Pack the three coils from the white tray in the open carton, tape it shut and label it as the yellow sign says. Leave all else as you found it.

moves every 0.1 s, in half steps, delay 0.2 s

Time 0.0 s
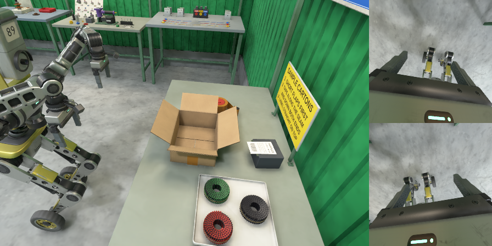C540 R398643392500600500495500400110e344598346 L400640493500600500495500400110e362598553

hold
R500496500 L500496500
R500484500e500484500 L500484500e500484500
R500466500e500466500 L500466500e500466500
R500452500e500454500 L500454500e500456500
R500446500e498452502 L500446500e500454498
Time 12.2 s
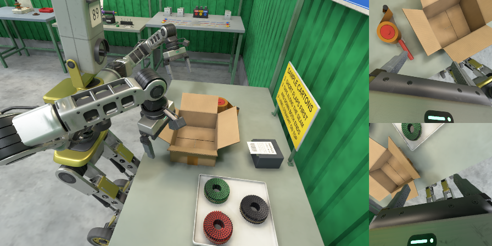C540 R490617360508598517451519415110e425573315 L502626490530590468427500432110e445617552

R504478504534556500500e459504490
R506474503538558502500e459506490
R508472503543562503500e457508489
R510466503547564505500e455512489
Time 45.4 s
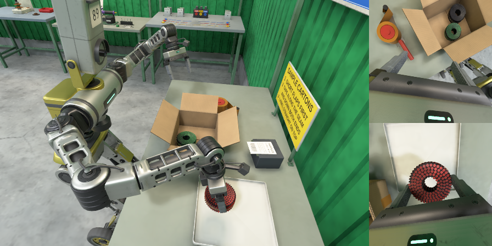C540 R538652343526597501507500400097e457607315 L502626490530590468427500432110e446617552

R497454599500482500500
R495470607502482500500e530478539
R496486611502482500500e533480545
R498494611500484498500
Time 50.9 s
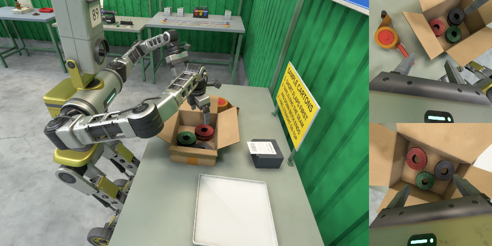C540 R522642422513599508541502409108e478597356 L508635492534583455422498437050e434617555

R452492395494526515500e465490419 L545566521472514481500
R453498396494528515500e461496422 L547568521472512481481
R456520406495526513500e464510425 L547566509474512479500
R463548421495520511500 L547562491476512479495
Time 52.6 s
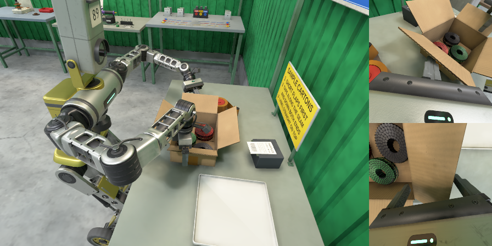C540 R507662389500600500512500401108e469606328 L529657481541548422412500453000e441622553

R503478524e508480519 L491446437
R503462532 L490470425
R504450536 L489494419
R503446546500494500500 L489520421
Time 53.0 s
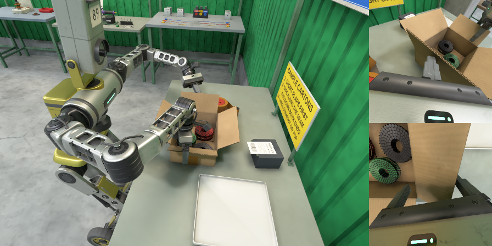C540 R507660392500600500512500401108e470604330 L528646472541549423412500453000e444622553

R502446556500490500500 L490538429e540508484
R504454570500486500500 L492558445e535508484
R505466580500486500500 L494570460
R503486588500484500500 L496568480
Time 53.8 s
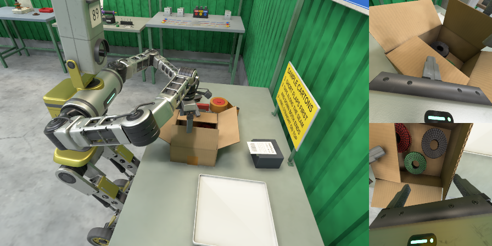C540 R508646422500600499529499404108e479597358 L525661449541547422411500453000e456627547

R505576544 L503506506
R503566526 L508498519
R502550514 L514490537
R501528506 L525478560
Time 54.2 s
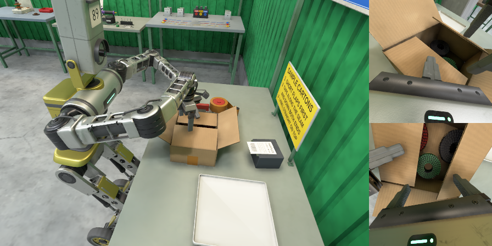C540 R509660433500600499535499406108e482604367 L525662450541547422411500454000e456627548

L535466579
L551462583
L568466573
L587480541
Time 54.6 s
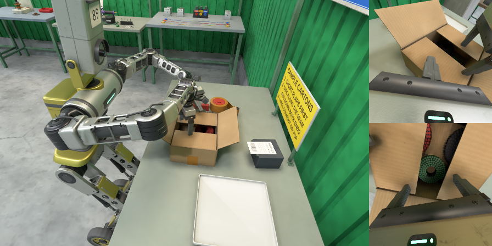C540 R509664434501600500535500406108e482606367 L531656463541548422412500453000e451626550

L602492513
L610502494e585516447
L609506484e588510436
L601516469e587514426
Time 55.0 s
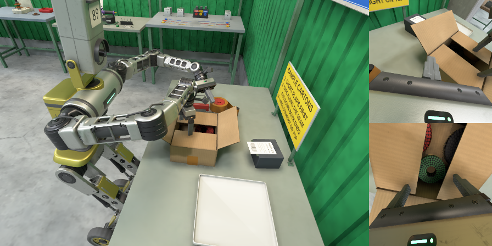C540 R509664434500600500535500406108e482606367 L550653470540548422411500454000e465629542

L592528454e576516421
L572540438e566518422
L553544428e551520428
L534540440e532516446
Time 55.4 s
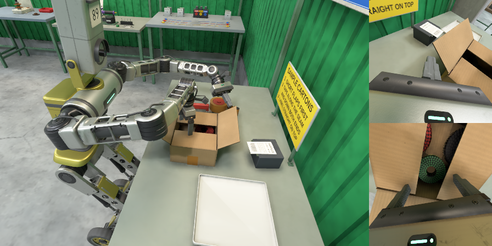C540 R509664434500600500535500406108e482606367 L571657463540548422411500454000e481632526

L520524460
L500500482
L483480494
L471462507
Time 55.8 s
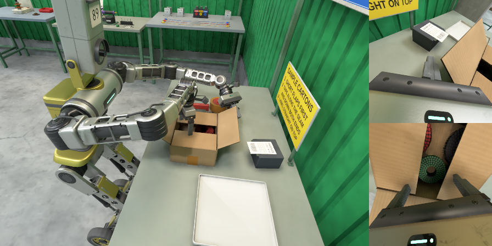C540 R509664434500600500535500406108e482606367 L577663452541548422411500454000e486634518

L463456514
L454452517
L443452516
R500502500500500500500 L435460515e457474553
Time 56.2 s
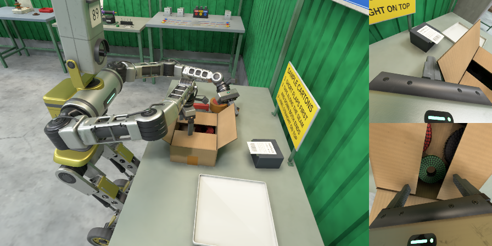C540 R509664434500600500535500406108e482606367 L571657453541548423412500453000e483631524

L429470514e453476551
L423480512e447486550
R500500500 L421492511e445492546
R498486500 L422510506e444494542
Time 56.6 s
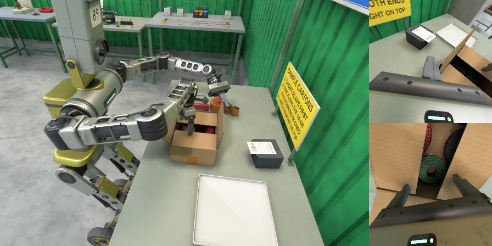C540 R509664434500600500535500406108e482606367 L556648457541548423412500453000e470626538

R494468503500498500500 L428528502e451498533
R485444506502492500500 L437548499e460504524
R475426509502486498500 L451566497
R467436516502476496500 L469564495
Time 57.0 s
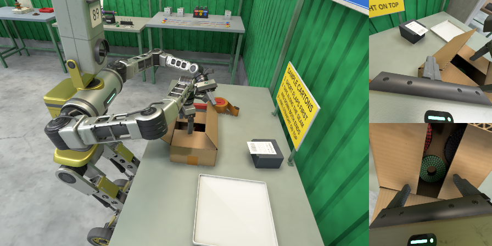C540 R508661435500600500536500407108e482604367 L542649459542548423412501453000e462625545

R462458520502468496500e492472505 L485552494
R460472522504464498500e494480505 L496532496
R460478524504464498500
R462482524504464496500
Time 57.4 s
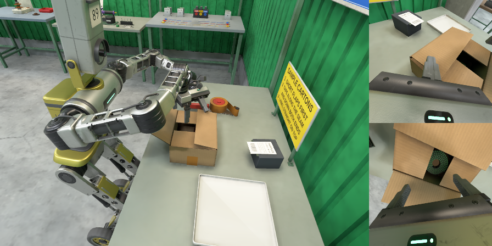C540 R500648438503600502554500416108e480596368 L535660458542547422412500453000e458627547

R462482524504466496500
R462482524504466498500
R462482524504466498500
R468486520504470496500
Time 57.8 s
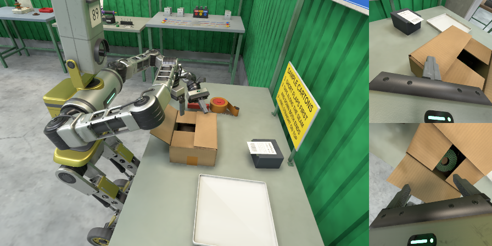C540 R493644443505600505572500431108e480595369 L535660458541547422412500453000e458627547

R475488515502476498500
R487494509502486500500
hold
R500500500500500500500
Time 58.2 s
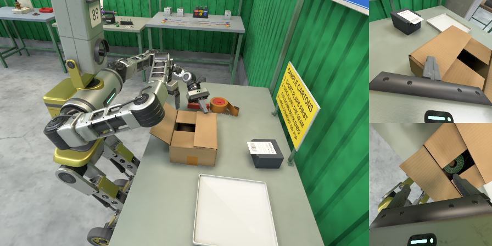C540 R486641447505599509586500450108e479595371 L535660458541547422412500453000e458627547

hold
R500502500
R500512500
R498526498
R496546498
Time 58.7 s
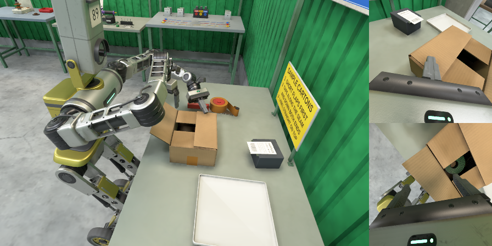C540 R485641448505599509587500450108e479595371 L535660458541547422412500453000e458627547

R496564498e508524495
R496572498e508526495
R494568497
R494552499
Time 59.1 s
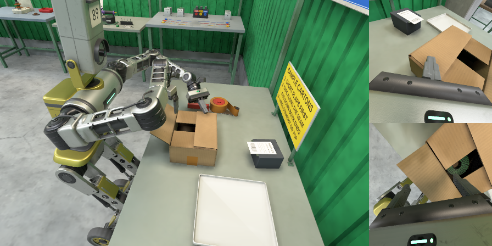C540 R485650447505599509587500450108e481599370 L535660458541547422412500453000e458627547

R498532498
R508504499
R520482498500502500500
R526462497504506496500
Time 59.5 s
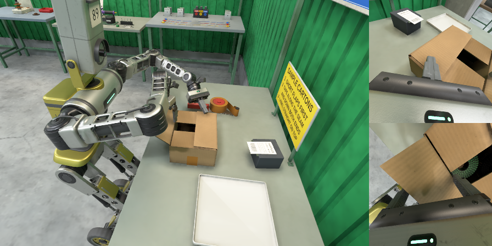C540 R484661447505599509587500450108e482604370 L535660458541547422412500453000e458627547

R530452499509510491500
R538446498512514485500
R548446497514518482500
R556450496516520482500
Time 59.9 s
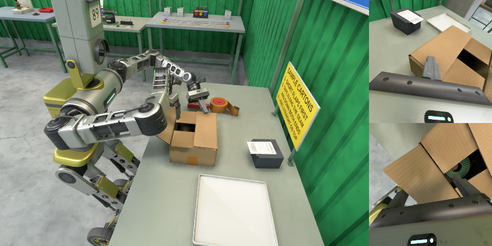C540 R488654447509599512585499447108e481601368 L535660458541547422412500453000e458627547

R562460495516522480500e491480477
R562472497518522478500e492484479
R562484497518522478500e494492479
R562500495518524480500
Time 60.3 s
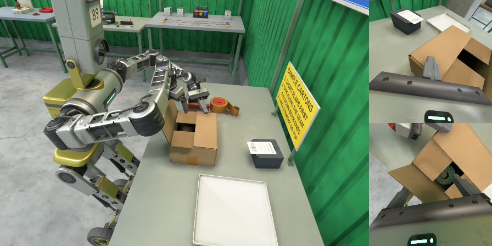C540 R500644446524595520576494435108e479596363 L535660458541547422412500453000e458627547

R560514498518524480500 L502508502
R554528498518522478500
R546540499518522478500
R536548500518524478500
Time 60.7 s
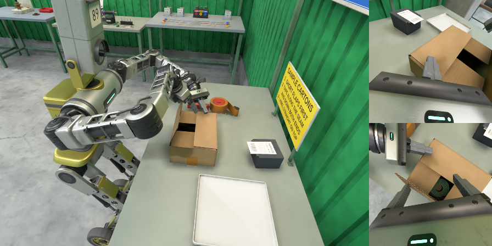C540 R514644445545585527561493421108e479598358 L535660458541547422412500453000e458627547

R526552503516524478500
R517556504516524478500
R509558505516522480500
R501550506512518483500
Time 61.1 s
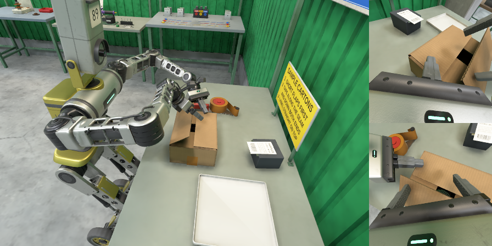C540 R520652445561574529547495412108e481603358 L535660458541547422412500453000e458627547

R496540504509514487500e508530517
R496524502505508493500e503514514
hold
hold
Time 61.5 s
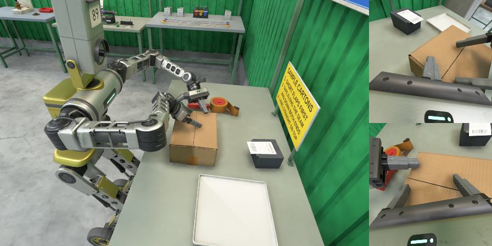C540 R521661446574562527534500406108e483611361 L535661458541548422412500453000e458627547

hold
L497492508
L492478519500500500510
L486458540500496500507
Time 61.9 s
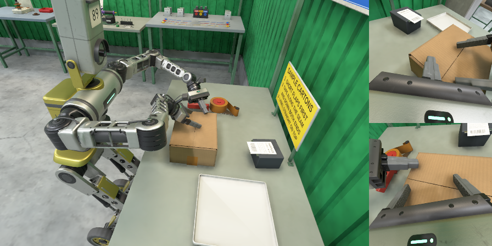C540 R521661446575560527533500406108e483611361 L535661458541548422412500453000e458627547

L482448556502492502516
L489462566503482506500
L497484567505472508512
L505500564505468508500
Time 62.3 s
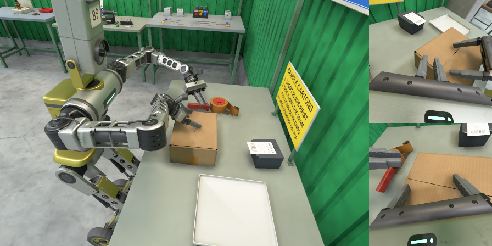C540 R521661446575560527533500406108e483611361 L532652469546550426415499447016e448623551

L508508559505466508511
L508514555505466510500
L506516556505466510509
L506518554505466510500
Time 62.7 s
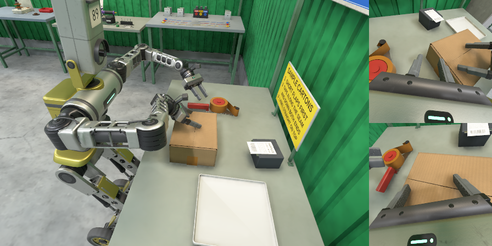C540 R521661446575560527533500406108e483611361 L533653482559555441431497428039e440621554

L505522550507466509506
L505524548507466509500
L503528548505466510504
L503530546505466510500
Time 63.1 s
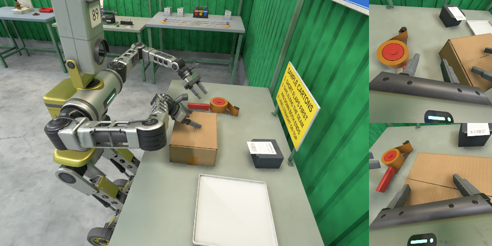C540 R521661446575560527533500406108e483611361 L533656492567561457448497414054e436620555

L503534542505466510500
L502536540505464508500
L500538538505466508500
L499534532505470508500
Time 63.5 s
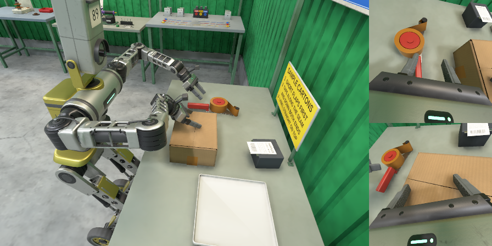C540 R521661446575560527533500406108e483611361 L534663502571567477472497404058e435620555

L498528522505478506500
L499516512502488504500
hold
hold
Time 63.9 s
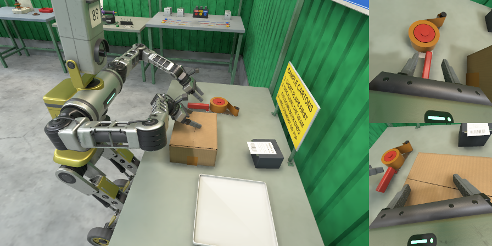C540 R521661446575560527533500406108e483611361 L533669508571570494491500400058e437621554

hold
L504514500
L508530499
L512550499
L514560498
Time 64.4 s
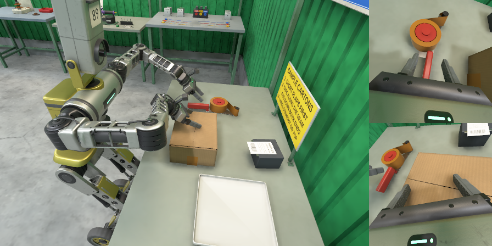C540 R521661446575560527533500406108e483611361 L534671508570571494492500400058e439622554

L512560497
L508548499
L506538499
L506530499
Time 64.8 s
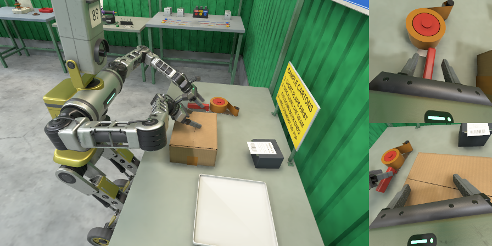C540 R521661446575560527533500406108e483611361 L536683508570571494492500400058e443625553

L504518500
L500508500
L500502500
hold
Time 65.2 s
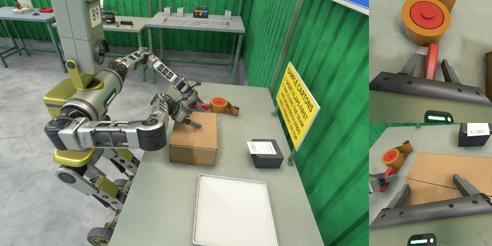C540 R521661446575560527533500406108e483611361 L537688508570571494492500400058e444626552

L502502500500498500460
L502502500500498500460
L500500500500500500460
hold
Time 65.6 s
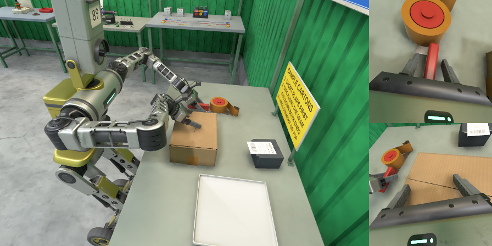C540 R521661446575560527533500406108e483611361 L537689508571571495493500400026e445626552

hold
hold
Re502516498
Re503536494
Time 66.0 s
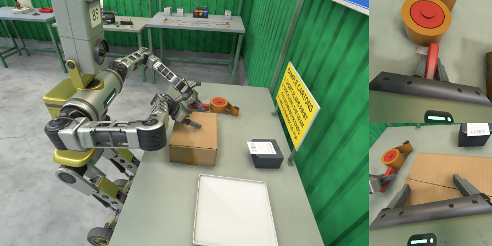C540 R521661446575560527533500406108e483611361 L537689508571571494492500400022e445626552

Re501546494
Le500498502
Re500518500
hold
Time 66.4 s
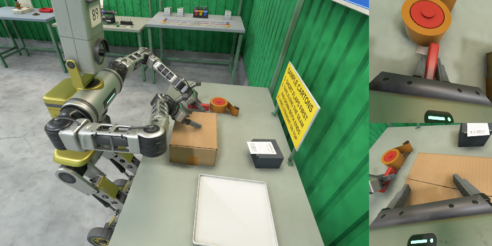C540 R521661446576560527533500406108e483616360 L537689508571571495492500400022e445626552

hold
hold
L500484500
L500464500502502500500
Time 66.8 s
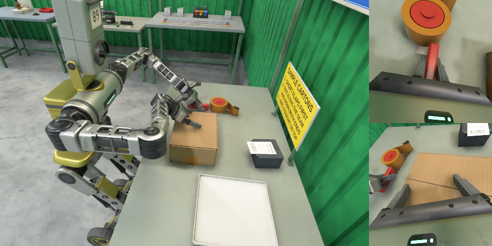C540 R521661446575560526533500406108e483618360 L537689508570571494492500400022e445626552

L498436502508508497500
L492418505513512495500
L488412505519520494500
L487416507523524493500
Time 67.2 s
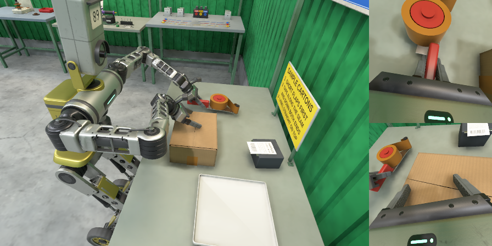C540 R521661446575560527533500406108e483618360 L536677508569572494487505401022e441624553

L487422507526526495500
L486424503528526495500
L489428495527528493500
L493432487527528493500
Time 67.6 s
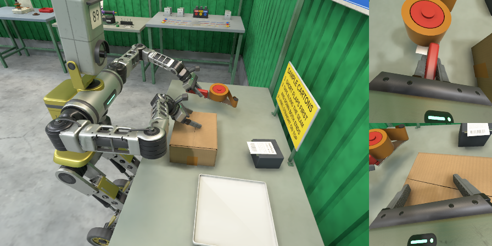C540 R521661446575560527533500406108e483618360 L533663509569572494471520406022e437621554

L496438480526526495500
L499442472526526495500
L502448464525526493500
L503452455525526493500
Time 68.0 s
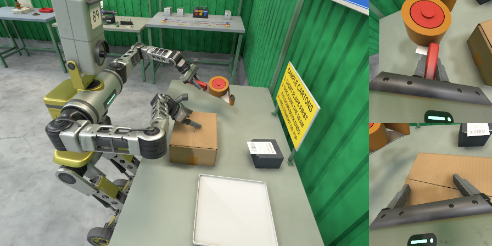C540 R521661446575560526533500406108e483618360 L531647505569572494451541423022e439620554

L507456449526526495500
L510458443526526495500
Re498504500 L512460440523528493500e556486478
L512460440523528493500e554482474
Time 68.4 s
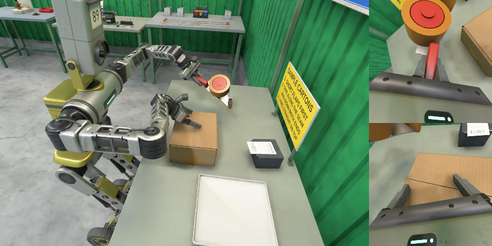C540 R521661446575560526533500406108e483618360 L532638494569572495439555443022e450620551

L510462441524526495500
L511464438524526495500
L511462438524526495500
L509460439525528493500
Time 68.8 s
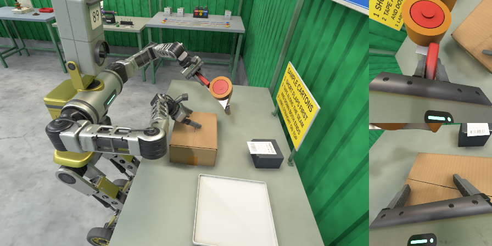C540 R521661446575560526533500406108e483618360 L534631483569572494431564465022e460617546

L509460439523528493500
L511462438524526495500
L511464438524526495500
L509464439524528495500
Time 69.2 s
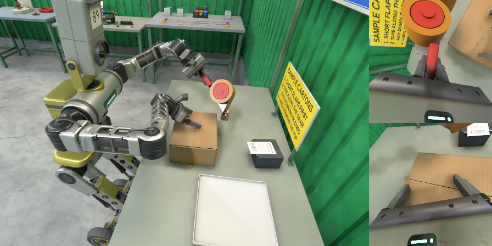C540 R521661446575560526533500406108e483618360 L536622468570571494428570497022e475611534

L505466437524528495500e529464455
L503468435523526493500
L503472433521526494500
L501476434521528494500
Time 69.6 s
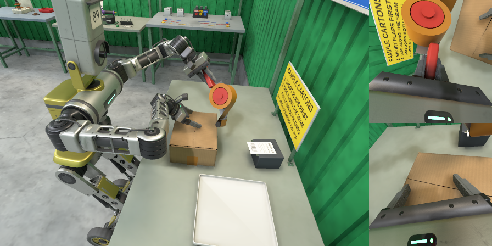C540 R521661446575560526533500406108e483618360 L538615455570571494432569525022e482603523

L497480432521528494500
L494482430521528494500
L492486428521530494500
L490488427521530494500
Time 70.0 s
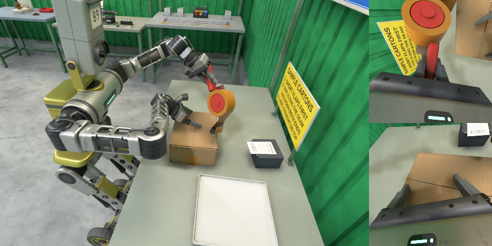C540 R521661446575560526533500406108e483618360 L537611440571570492442564551022e487598511

L488490425521528494500
L488490425521528494500
L488490427522528496500
L488492427522530496500e502478443
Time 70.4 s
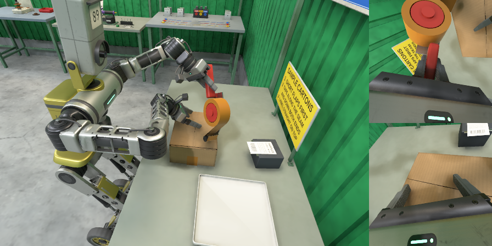C540 R521661446575560526533500406108e483618360 L535609424571569489458554572022e490594498

L488492425521530494500e498478444
L488490427519528494500
L488490427519528494500
L486490427521530494500
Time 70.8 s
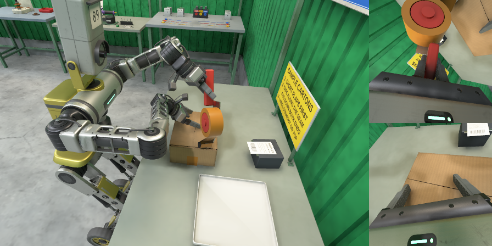C540 R521661446575560526533500406108e483618360 L532608408571569486477541588022e490589485

L486494425522530496500
L484500429522528496500
L479522440522526496500
L473548455522522496500
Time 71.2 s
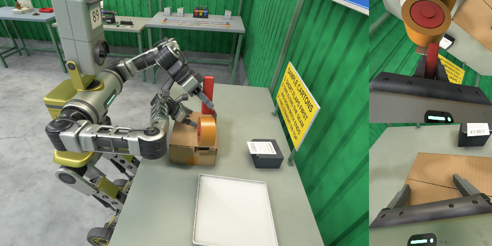C540 R521661446575560526533500406108e483618360 L529607392570570483498525597022e488587471

L468574481518514496500
L468584503512506499500e510520501
L475570513508502501500e509516505
L483546510504500502500e506510501
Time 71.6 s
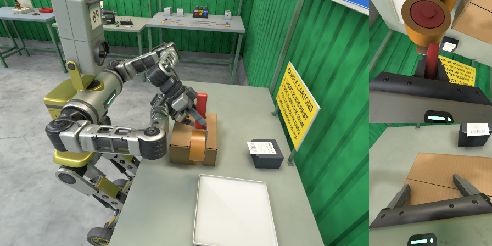C540 R521661446575560527533500406108e483618360 L523621387570570485510511599022e489590466

L490522505
hold
hold
L502498500
